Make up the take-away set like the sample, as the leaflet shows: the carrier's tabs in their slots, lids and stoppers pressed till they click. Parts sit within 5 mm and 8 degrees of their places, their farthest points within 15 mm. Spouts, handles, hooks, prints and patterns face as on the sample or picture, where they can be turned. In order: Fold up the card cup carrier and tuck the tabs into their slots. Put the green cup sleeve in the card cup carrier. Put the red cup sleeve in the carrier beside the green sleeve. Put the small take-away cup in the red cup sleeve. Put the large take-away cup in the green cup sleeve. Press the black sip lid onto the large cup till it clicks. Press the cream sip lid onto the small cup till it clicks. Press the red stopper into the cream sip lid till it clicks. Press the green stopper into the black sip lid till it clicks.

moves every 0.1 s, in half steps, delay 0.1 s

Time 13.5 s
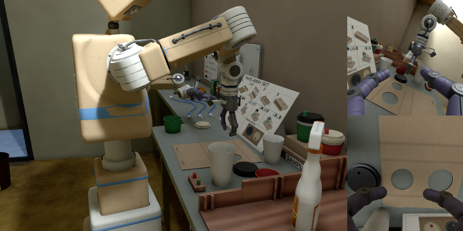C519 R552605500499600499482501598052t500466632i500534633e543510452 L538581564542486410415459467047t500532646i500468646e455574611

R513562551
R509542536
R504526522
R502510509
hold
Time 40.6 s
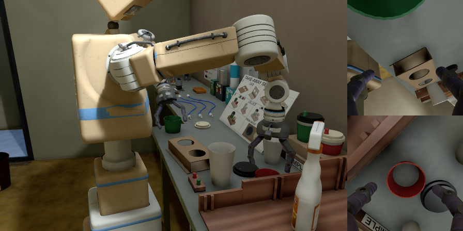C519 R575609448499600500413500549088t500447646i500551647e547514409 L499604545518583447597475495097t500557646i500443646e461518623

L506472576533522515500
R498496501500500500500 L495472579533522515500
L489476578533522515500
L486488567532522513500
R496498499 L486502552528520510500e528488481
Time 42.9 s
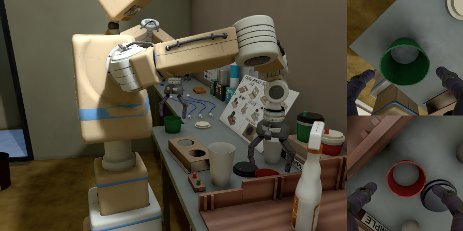C519 R575609448500600500413500549088t500447646i500551647e547514409 L498607570493598483593500463097t500557646i500443646e469509616

L498524499t500491500i500506500
L498510499t500501500i500501500
hold
Lt500502500i500500501
Lt500499500i500501500
Lt500496500i500505500
Lt500495500i500504500
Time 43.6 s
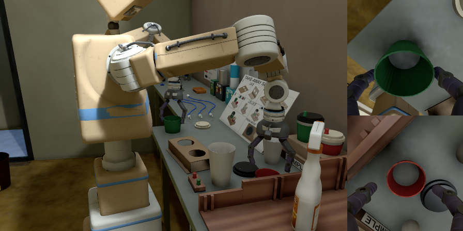C519 R575609448500600500413500549088t500447646i500551647e547514409 L498612570493598483593500463084t500550646i500450647e471514616

Li500505500
L498496499t500501500i500502500
L498486499
L499470496t500501500
L503448480t500498500i500502500
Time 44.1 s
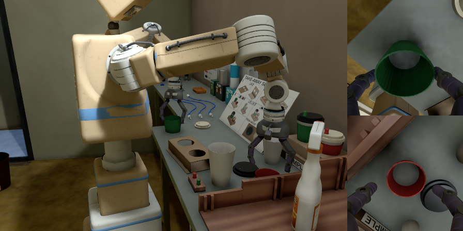C519 R575609448500600500413500549088t500447646i500551647e547514409 L498611570494598483593500463081t500550646i500452647e471512616

L509432459502500501500
L515442427e540456453
L520462404e561470434
L523476390i500502500e568482423
L524482386e565490418
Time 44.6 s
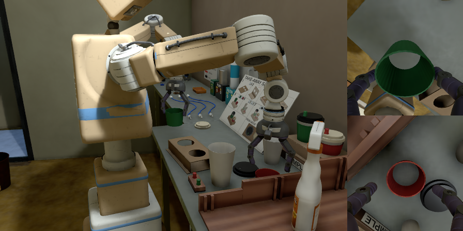C519 R575609448500600500413500549088t500447646i500551647e547514409 L502598554493599485593500463080t500549646i500452647e481503603

L525482384e561492413
R496496501 L524480388e552492408
L524480388
L523482390
L523488399
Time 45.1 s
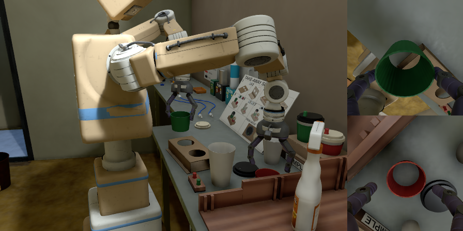C519 R575609448500600500413500549088t500447646i500551647e547514409 L508594528493599485593501463080t500549646i500452647e492501584

L520498412
L511510443
L502520476
L499516498
hold
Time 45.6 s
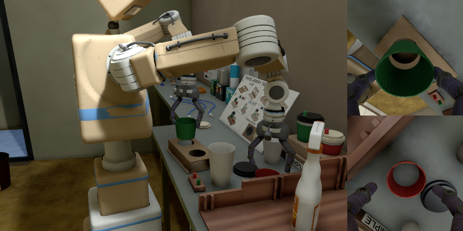C519 R575609448500600500413500549088t500447646i500551647e547514409 L512596509493599484593501463080t500549646i500452647e498504567

hold
hold
L496504501499500498500
L496510501
L494514500499500498500
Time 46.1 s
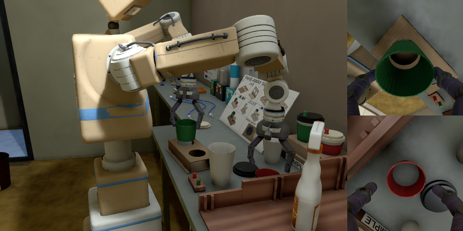C519 R575609448500600500413500549088t500447646i500551647e547514409 L512597509494598484593500463080t500549646i500452647e498505567

L494514500
L494514500
L498510501t500499500
L498506501i500501500
L498502501t500501500i500499500
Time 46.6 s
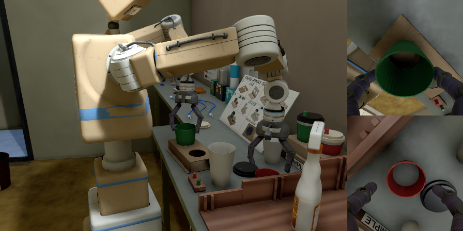C519 R575609448500600500413500549088t500447646i500551647e547514409 L512601509495598483593499463080t500549646i500452647e499508567

Lt500504500i500496500
Lt500506500i500494500
Lt500506500i500493500
hold
Li500498500
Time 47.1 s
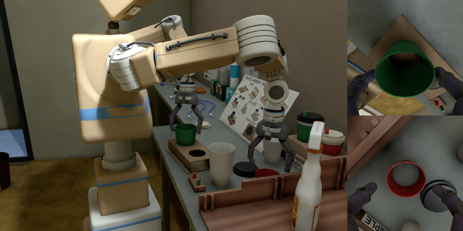C519 R575609448500600500413500549088t500447646i500551647e547514409 L512602509495598483593499463092t500555646i500446647e499508567

hold
hold
L495498503
hold
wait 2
L498484501
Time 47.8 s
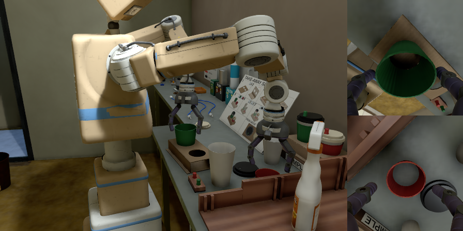C519 R575609448500600500413500549088t500447646i500551647e547514409 L512602509495598483593499463094t500556646i500445647e499508567

L497468503501500498500
L497446520502500499500
L493434540502500499500
L489446574504500499500e468456558
L486470600506500500500e465468569
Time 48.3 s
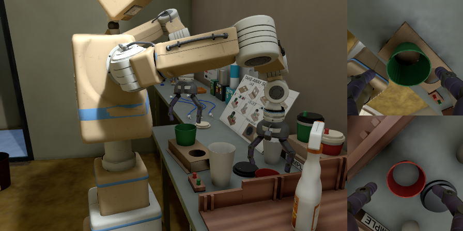C519 R575609448500600500413500549088t500447646i500551647e547514409 L511590517496599485593498463094t500556646i500445647e494499575

R498496501 L484482614508500500500
L483484616509500498500
L484486614509500498500
L486486614507500498500
L485486618506500500500
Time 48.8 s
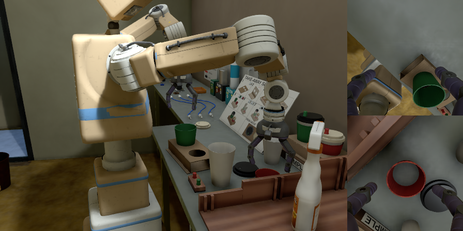C519 R575609448500600500413500549088t500447646i500551647e547514409 L508586547498600491593499463094t500556646i500445647e482495596

L483486616508500500500e440490561
L483484616509500498500e438490552
L486484614509500498500e439494548
L485486610509500498500
L487488596509500498500
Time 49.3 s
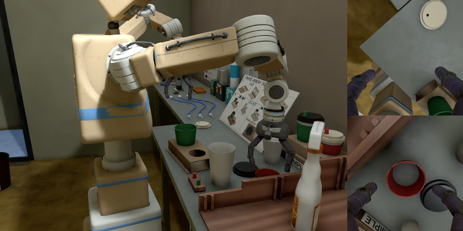C519 R575609448500600500413500549088t500447646i500551647e547514409 L504583576499600497593500463094t500556646i500445647e465493611

L491490570
L494492544
L497496520
hold
hold
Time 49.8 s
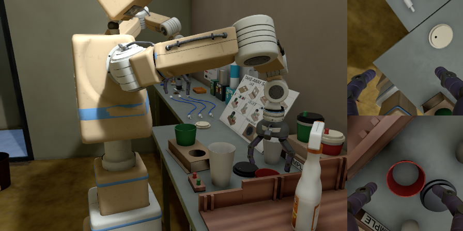C519 R575609448500600500413500549088t500447646i500551647e547514409 L503582587500600499593500463094t500556646i500445647e460494615

hold
hold
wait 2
L499498498
hold
hold
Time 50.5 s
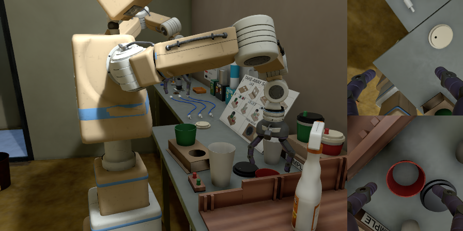C519 R575609448500600500413500549088t500447646i500551647e547514409 L504582587500600499593500463094t500556646i500445647e460494614

hold
R496508499
R496520499
R496534499
R496542499t500505500i500495500
R496538499t500512500i500489500
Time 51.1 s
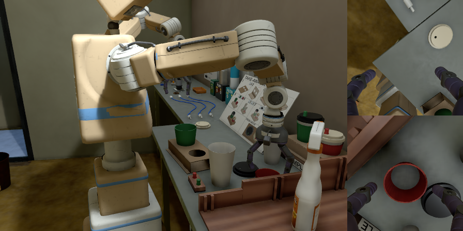C519 R575616448500600500413500549086t500448646i500551647e548518409 L504582587500600499593500463094t500556646i500445647e460494614

R498524499i500489500
R498510499t500508500i500496500 L496496499
Rt500494500
Ri500499500
Rt500496500i500497500
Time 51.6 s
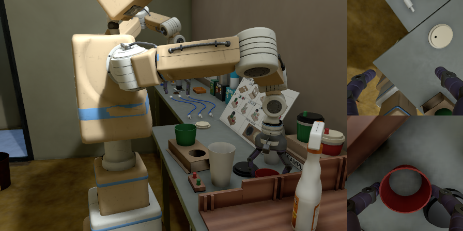C519 R575619448500600500413500549075t500453646i500544647e548521410 L503582587500600499593500463094t500556646i500445647e460494615

hold
Rt500505500i500496500
Rt500505500
Rt500505500
Rt500500499
R498490499t500499500
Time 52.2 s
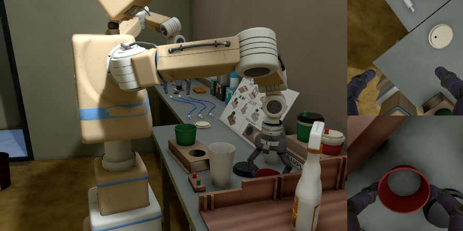C519 R575619448500600500413500549070t500455646i500541647e548521410 L503582587500600499593500463094t500556646i500445647e460494615

R498478499
R496456501t500501500i500497499 L498498499
R495430503t500502500
R484418521
R468420543e494452523
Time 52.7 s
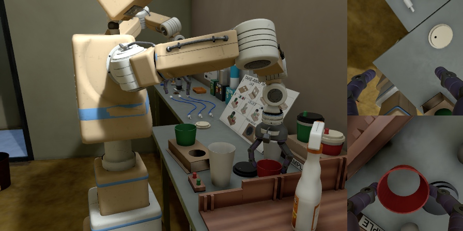C519 R574607450501600500413500549070t500454646i500540646e547514408 L504582587500600499593500463094t500556646i500445647e460494615

R449442565e499462543
R439474579e506482555
R429496580e509498560
R419506578e508504562
R410508567e505506557
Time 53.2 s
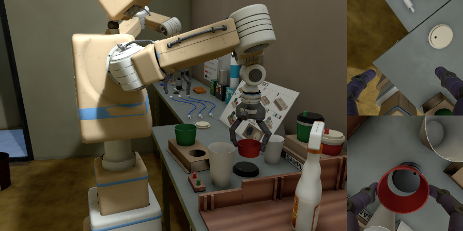C519 R558600468501600500413501549070t500454646i500540646e547508421 L504582587500600499593500463094t500556646i500445647e460494614

R402506556e502502554
R399506545i500499500
R396506538
R402506534
R409504529
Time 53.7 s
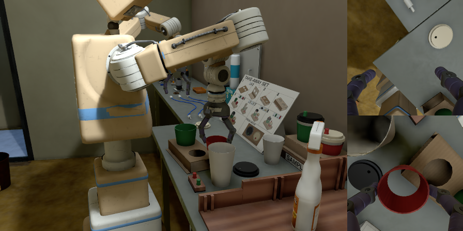C519 R535602480501600500413501549070t500454646i500540646e547509432 L503582587500600499593500463094t500556646i500445647e460494614

R427504524t500502500i500498500
R451502514
R473500507
R487498501
hold
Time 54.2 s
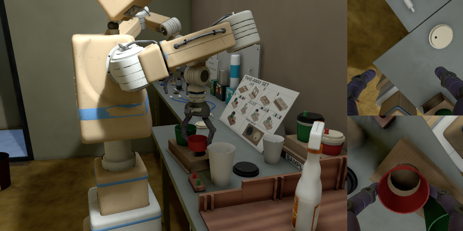C519 R521604485500600500413500549069t500455646i500540646e546510444 L503582587500600499593500463094t500556646i500445647e460494614

hold
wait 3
R501498496
hold
hold
hold
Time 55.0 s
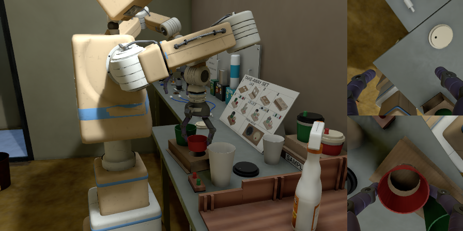C519 R522604485500600500413500549069t500455646i500540646e546510444 L503582587500600499593500463094t500556646i500445647e460494614

R498504499
R496510499
R496516499
R496516499
R496514499
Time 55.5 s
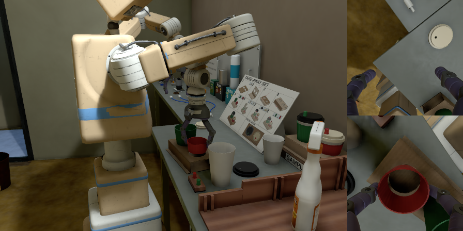C519 R521607485500600500413500549069t500455646i500540646e546513445 L503582587500600499593500463094t500556646i500445647e460494614

R499510498t500501500
R499506498i500499500
R499504498t500499500i500501500
Rt500496500i500504500
Rt500494500i500506500
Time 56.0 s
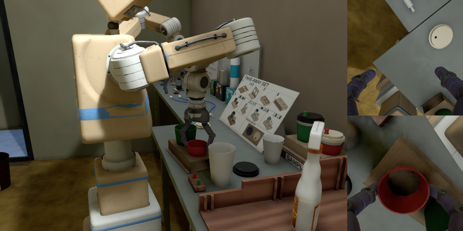C519 R521609485500600500413500549071t500453646i500541646e546514445 L503582587500600499593500463094t500556646i500445647e460494614

Rt500494500i500509500
Rt500498500
hold
R499496498
R499486498
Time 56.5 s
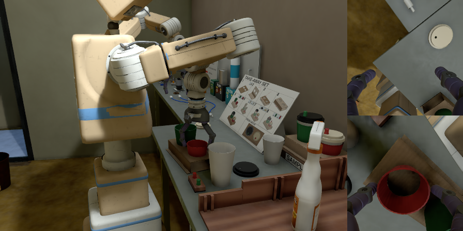C519 R521609485500600500413500549084t500449646i500549646e546514445 L503582587500600499593500463094t500556646i500445647e460494614

R499472498t500499500i500502500
R505448497
R517428498
R548432498e491450462
R577448500
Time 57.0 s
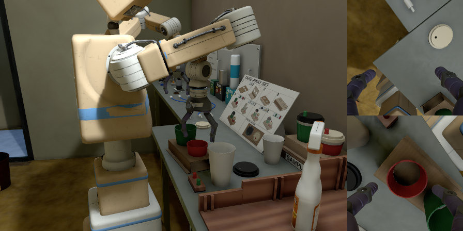C519 R524597485500600500413500549087t500448646i500551646e545507442 L503582587500600499593500463094t500556646i500445647e460494614

R597472501
R608490500
R608500500
R608500500
R608500500
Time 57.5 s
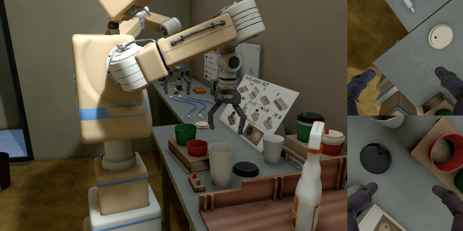C519 R553593486499600500413499549087t500448646i500551646e545505435 L504582587500600499593500463094t500556646i500445647e460494614

R608500500
R608500500e496510546
R608502500e491514564
R601502500499500498500
R587502501
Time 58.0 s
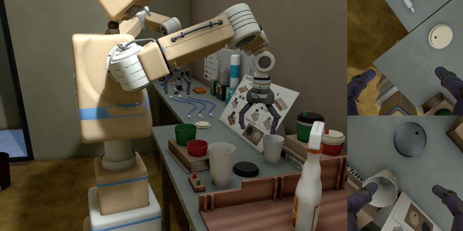C519 R580593486498600500413499549087t500448646i500551646e544508447 L503582587500600499593500463094t500556646i500445647e460494615

R562500502
R539498500
R516498500
hold
R497500497501500498500
